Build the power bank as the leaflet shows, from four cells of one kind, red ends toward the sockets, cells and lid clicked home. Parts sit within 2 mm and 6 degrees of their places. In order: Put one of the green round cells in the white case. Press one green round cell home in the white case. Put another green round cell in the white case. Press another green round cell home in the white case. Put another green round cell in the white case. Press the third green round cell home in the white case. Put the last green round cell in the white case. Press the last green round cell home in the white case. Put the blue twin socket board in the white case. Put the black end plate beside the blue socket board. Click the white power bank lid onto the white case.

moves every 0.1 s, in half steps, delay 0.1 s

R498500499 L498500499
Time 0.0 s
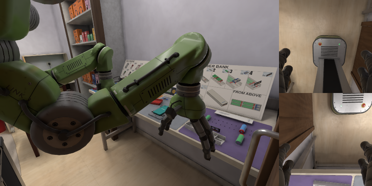C520 R535569333500600500429500571126t518426647i518574647m482574647r482426647e467532307 L465569395500600500571500429126t518574647i518426647m482426647r482574647e393527376

R507498507t500506500i500494500m500494500r500506500 L496500514500498500500
R522498518t500512500i500489500m500489500r500511500 L494498536500492500500
R539498532t500511500i500489500m500489500r500511500e542488517 L491498563500484500500e506500499
R555500544t500509499i500490499m500490499r500510499 L490498588500476500500
R563500551t500506500i500489500m500489500r500511500 L488498610500466500500
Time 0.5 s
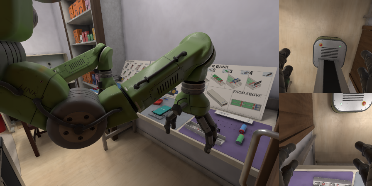C520 R541569338500600500429500571108t518438647i518562647m482562647r482438647e472531309 L463569404500600499576499436126t518574647i518426647m482426647r482574647e394526376

R563500551t500505500i500489500m500489500r500511500 L484500627502456501500
R554496546t500505500i500488500m500488500r500512500 L480498634502448501500
R543496536t500507500i500489500m500489500r500511500 L474498632502444501500
R532498527t500508500i500489500m500489500r500511500 L456496626503444499500
R523498519t500508500i500488500m500488500r500512500 L437496612504448500500
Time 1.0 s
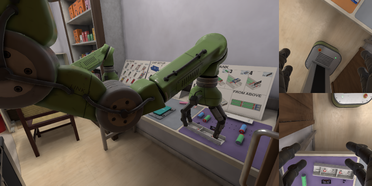C520 R556569350499600500429500571081t518448647i518545647m482545647r482455647e489530318 L458569438500600498597500475126t518574647i518426647m482426647r482574647e405526384

R513496513t500509500i500488500m500488500r500512500 L423498589503454502500
Rt500509500i500488500m500488500r500512500 L416498566502462501500
Rt500509500i500488500m500488500r500512500 L423498548503472499500
Rt500511500i500488500m500488500r500512500 L434498537503480502500
Rt500512500i500494500m500494500r500506500 L450498528503486502500
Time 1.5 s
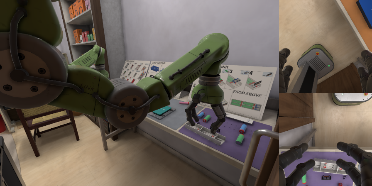C520 R558569353500600500429500571049t518462647i518527647m482527647r482473647e493530320 L439569459501600499600499510126t518574647i518426647m482426647r482574647e406526392

Rt500512500i500495500m500495500r500505500 L464498520502490501500
Rt500509500i500499500m500499500r500501500 L478500512
Rt500509497i500484495m500484495r500516495 L490500505
Rt500502500i500498500m500498500r500502500
Rt500505499i500493498m500493498r500507498
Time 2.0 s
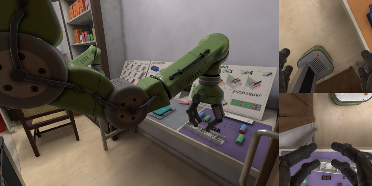C520 R558569353500600500429500571020t518479645i518515645m482515645r482485645e493530320 L432569463500600500599500516126t518574647i518426647m482426647r482574647e405526393

Rt500514495i500484493m500484493r500516493
Rt500501501i500505501m500505501r500495501
L499498497
L498498496
R498498496
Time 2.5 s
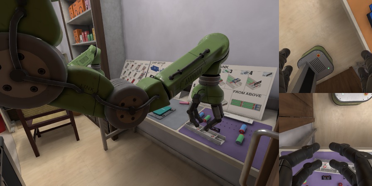C520 R558569353500600500429500571019t518482646i518517646m482517646r482483646e493530320 L432568463500600500599500516126t518574647i518426647m482426647r482574647e405526393

Rt500499500
hold
R498500499
hold
B503504500
B508509500
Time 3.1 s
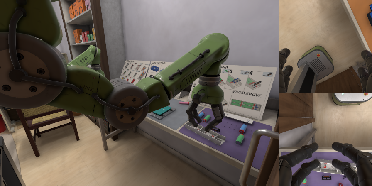C520 R558569353500600500429500571024t518480647i518520646m482520646r482480646e492530320 L432568462500600500599500516126t518574647i518426647m482426647r482574647e405526393

B514516500
B520522500
B525528499
B530533499
B534539500
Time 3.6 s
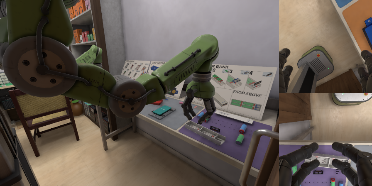C520 R557569367500600500429500571024t518480647i518520646m482520646r482480646e492530332 L431568477500600500599500515126t518574647i518426647m482426647r482574647e404526406

B538543500
B541546499
B544548499
B545550500
B546552500
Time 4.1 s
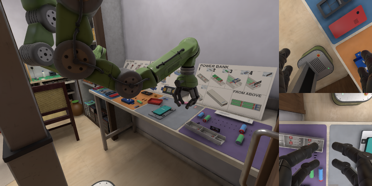C520 R556569399500600500430500571024t518480647i518520646m482520646r482480646e490530363 L430568510500600500599500515126t518574647i518426647m482426647r482574647e403526437

B547554499
B548553499
B547552500
B545551500
B543549499
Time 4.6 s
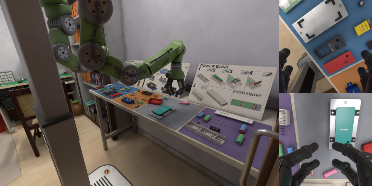C520 R554569437500600500430500571024t518480647i518520646m482520646r482480646e488530401 L428569548500600500599500515126t518574647i518426647m482426647r482574647e401526474

B540545499
B537541500
B533536500
B528531499
B523526499
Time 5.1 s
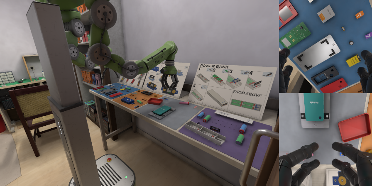C520 R552569468500600500430500571024t518480647i518520646m482520646r482480646e486530432 L426569578500600500599500515126t518574647i518426647m482426647r482574647e399526506

B518521500
B513515500
B507508500
hold
hold
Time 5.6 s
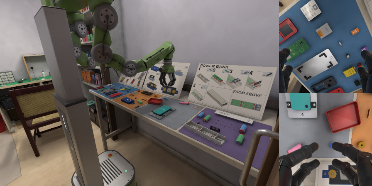C520 R551569479500600500430500571024t518480647i518520646m482520646r482480646e485530445 L426569589500600500599500515126t518574647i518426647m482426647r482574647e398526519

hold
hold
hold
hold
hold
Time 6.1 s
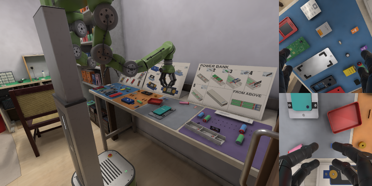C520 R552569477500600500430500571024t518480647i518520646m482520646r482480646e486530445 L426568588500600500599500515126t518574647i518426647m482426647r482574647e399526519

hold
hold
R485502512500496500500
R468504532502490501500e483496504 Le502502501
R449506553502480501500
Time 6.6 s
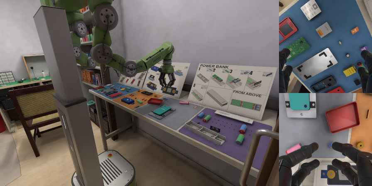C520 R550569480500600500428500570024t518480647i518520646m482520646r482480646e485530446 L426568588500600500599500515126t518574647i518426647m482426647r482574647e398526519

R435508571502472501500
R425512580501466503500
R422510586502460504500
R420510587504454505500
R420510587504448505500
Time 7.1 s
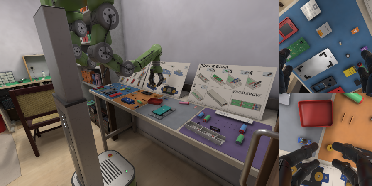C520 R531572500498600500411498545024t518480647i518520646m482520646r482480646e479530449 L426568589500600500599500515126t518574647i518426647m482426647r482574647e399526519

R420512585502446504500
R419512586503444507500
R419510589503444507500
R420510587501444506500
R420510587501442506500
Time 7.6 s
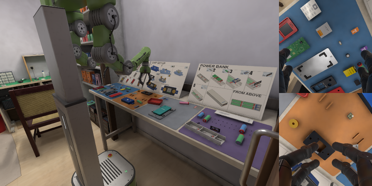C520 R510576524493600499400493496024t518480647i518520646m482520646r482480646e477530458 L426568589500600500599500515126t518574647i518426647m482426647r482574647e399526519

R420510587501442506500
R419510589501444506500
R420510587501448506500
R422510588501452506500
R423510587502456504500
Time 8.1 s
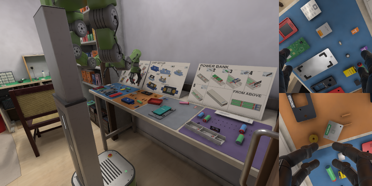C520 R488579548491599493415488448024t518480647i518520646m482520646r482480646e474526476 L426568589500600500599500515126t518574647i518426647m482426647r482574647e399526519

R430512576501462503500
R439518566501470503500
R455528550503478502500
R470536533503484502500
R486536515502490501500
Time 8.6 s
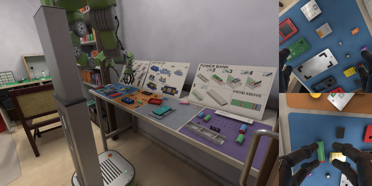C520 R472586566491599489434486426024t518480647i518520646m482520646r482480646e469517495 L426569589500600500599500515126t518574647i518426647m482426647r482574647e398526519

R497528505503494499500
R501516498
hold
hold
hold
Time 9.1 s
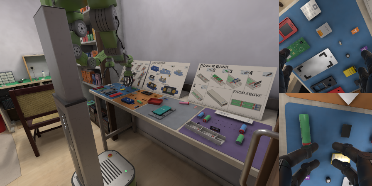C520 R471591567492599489437486423024t518480647i518520646m482520646r482480646e468516498 L426568589500600500599500515126t518574647i518426647m482426647r482574647e398526519

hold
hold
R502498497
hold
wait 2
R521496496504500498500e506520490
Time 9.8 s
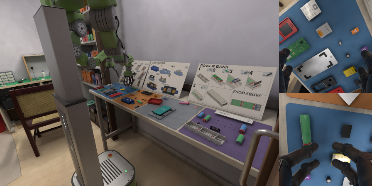C520 R471591568492599489437486423024t518480647i518520646m482520646r482480646e468516498 L426568589500600500599500515126t518574647i518426647m482426647r482574647e398526519

R541496495509500494500e511530479
R551498494513502490500e512530470
R551496496516502489500e511520471
R544500494510502492500
R531500496505500496500
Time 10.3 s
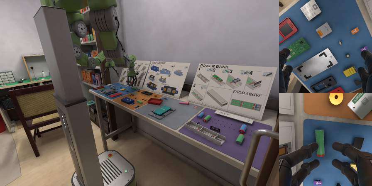C520 R482590567499600499436498423024t518480647i518520646m482520646r482480646e471522492 L426568589500600500599500515126t518574647i518426647m482426647r482574647e399526519

R515500498
hold
R501498498
hold
R500500496
R499514497
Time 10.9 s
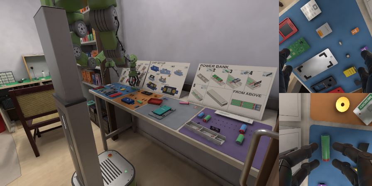C520 R486591567500600500436500423024t518480647i518520646m482520646r482480646e472523491 L426569589500600500599500515126t518574647i518426647m482426647r482574647e399526519

R499528497
R499528497
R498522496
R499514497
R499506497t500503500i500498500m500498500r500502500
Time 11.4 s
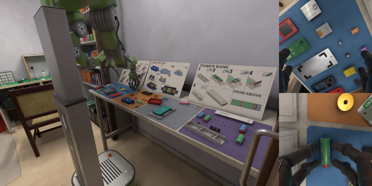C520 R485597567500600500436499423024t518480647i518520646m482520646r482480646e472523492 L426569589500600500599500515126t518574647i518426647m482426647r482574647e399526519

R499502497t500505500i500496500m500496500r500504500
R499502497t500505500i500496500m500496500r500504500
Rt500505500i500496500m500496500r500504500
Rt500505500i500495500m500495500r500504500
Rt500500499i500501500m500501500r500504500
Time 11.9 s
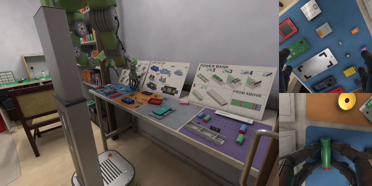C520 R485598567500600500436500423015t518485647i518517647m482516646r482484646e472523492 L426568589500600500599500515126t518574647i518426647m482426647r482574647e399526519

Rt500499499i500501500m500501500r500502500
Rt500505498i500494498m500494498r500504498
Rt500509497i500488496m500488496r500509496
R500496496t500511497i500485495m500485495r500513495
R500476496
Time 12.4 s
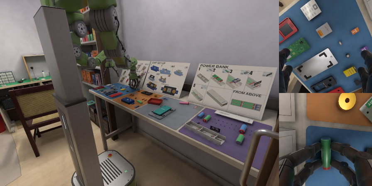C520 R485598568500600500436500423013t518487646i518516647m482516647r482486646e472523492 L426569589500600500599500515126t518574647i518426647m482426647r482574647e399526519

R500452496500502500500r500512495
R501424494500512500500t500509496
R506410483500524500500
R524422449500532500500
R541448415498538499500
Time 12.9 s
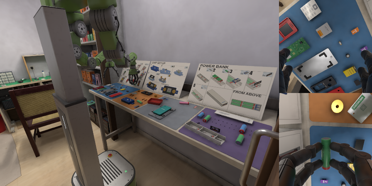C520 R486584566500600501430500429011t518488646i518515647m482515647r482487646e472523489 L426569589500600500599500515126t518574647i518426647m482426647r482574647e399526519

R549476394497544501500
R553492387497550501500
R554500385497554501500
R555500388497554501500
R553500387497558501500
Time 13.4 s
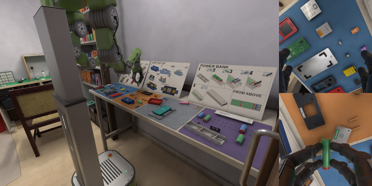C520 R498577540500600501407501464011t518488646i518515647m482515647r482487646e474532468 L426568589500600500599500515126t518574647i518426647m482426647r482574647e399526519

R553500387497562501500
R553502387497564501500
R554502385497564501500
R553502387497566501500
R553502387496568500500
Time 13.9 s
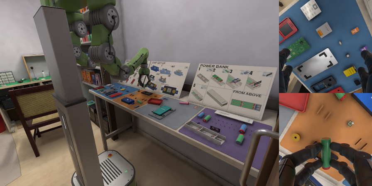C520 R513577511500600502402499519011t518488646i518515647m482515647r482487646e472537448 L426568589500600500599500515126t518574647i518426647m482426647r482574647e399526519

R553502387496570500500
R553500387497570501500
R553500387497570501500
R553502387498570499500
R553502387498572499500
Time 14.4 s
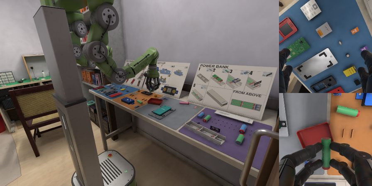C520 R527577481499600501432499573011t518488646i518515647m482515647r482487646e468538438 L426568589500600500599500515126t518574647i518426647m482426647r482574647e399526519

R553500387497572501500
R553500387497568501500
R554500385496568500500
R551500386496566500500
R551500386498564499500
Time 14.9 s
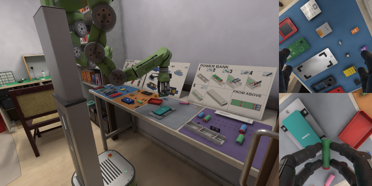C520 R541577451499600501490499599011t518488646i518515647m482515647r482487646e470539436 L426568589500600500599500515126t518574647i518426647m482426647r482574647e399526519

R553500387498562499500t500509496i500486494r500511496
R554500385497562501500
R552500384497558501500
R551498386497554498500
R550498388497550498500
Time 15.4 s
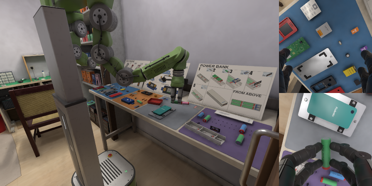C520 R555577422499600501545499589011t518488646i518515647m482515647r482487646e484539431 L426568589500600500599500515126t518574647i518426647m482426647r482574647e399526519

R551502390498546499500
R545514401498540499500
R537526417498532499500
R523540444498526499500
R512548470497520498500
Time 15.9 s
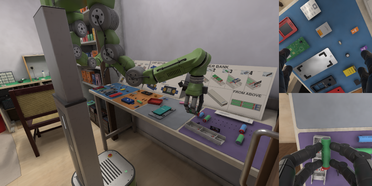C520 R568581395499600501575500566011t518488646i518515647m482515647r482487646e499537420 L426568588500600500599500515126t518574647i518426647m482426647r482574647e399526519

R503546488498512496500
R498534496499506497500
R497516498
hold
R497500501
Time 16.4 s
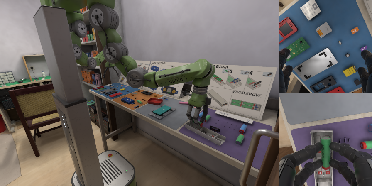C520 R570591391499600501582500558011t518488646i518515647m482515647r482487646e499538419 L426568588500600500599500515126t518574647i518426647m482426647r482574647e399526519

hold
R497500501499500497500
R495506504508498486500
R491514506515496476500
R492514505512498481500
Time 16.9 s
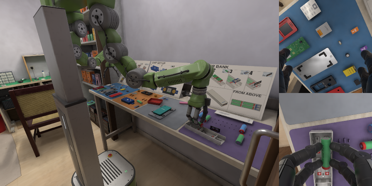C520 R570592392503600503581496558011t518488646i518515647m482514647r482487646e497539419 L426568588500600500599500515126t518574647i518426647m482426647r482574647e399526519

R494510501t500508497i500490496m500490496r500508497
Rt500503499i500496499m500497499r500503499
R500502500t500499500i500501500m500501500r500499500
Rt500499500i500501500m500501500r500499500
R497498501t500498500i500502500m500502500r500498500
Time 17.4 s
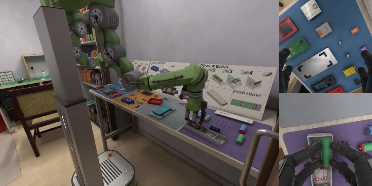C520 R570594393512599508580486559013t518487647i518516647m482515647r482486646e493542420 L426568588500600500599500515126t518574647i518426647m482426647r482574647e399526519

R496494500500502500500t500498500i500503500m500503500r500498500
R497486498500504500500t500503500i500497500m500497500r500502500
R497482498t500505500i500495500m500495500r500504500
R497484498t500505500
R498490499t500505500i500495500m500495500r500505500
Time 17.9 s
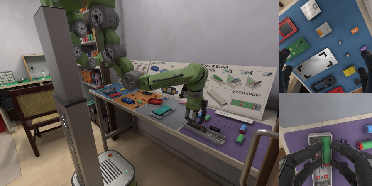C520 R569592392512599508581486557011t518488647i518515647m482515647r482486646e493541420 L426568588500600500599500515126t518574647i518426647m482426647r482574647e399526519

Rt500505500i500495500m500495500r500505500
Rt500505500i500495500m500495500r500505500
Ri500494500m500494500r500505500
Rt500501500i500497500m500497500r500502500
Rt500505498i500493497m500494497r500506498
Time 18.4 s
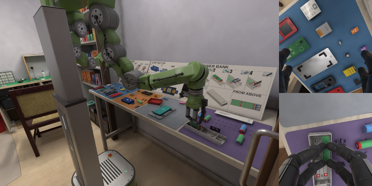C520 R569591392511599508581486557000t518495647i518509647m482508647r482493647e493541420 L426568588500600500599500515126t518574647i518426647m482426647r482574647e399526519

R494498501m500494497
hold
R496498502
hold
hold
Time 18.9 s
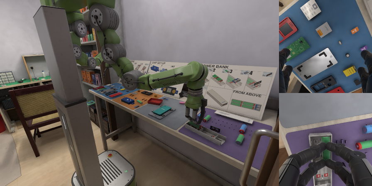C520 R569591393512599508581486557000t518495647i518508647m482506647r482494647e493541420 L426568588500600500599500515126t518574647i518426647m482426647r482574647e399526519

Rt500504498
R498500499i500495498
R501502498t500503498
R501504498r500504498
R500506500m500496498
R497510501
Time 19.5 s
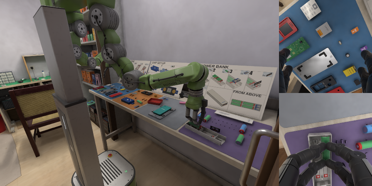C520 R570592392511599508581486557000t518495646i518508647m482506646r482494647e493541420 L426568588500600500599500515126t518574647i518426647m482426647r482574647e399526519

R497512501
R494514501502500501500
R494518501t500506497i500491496m500492496r500508496
R494520501
hold
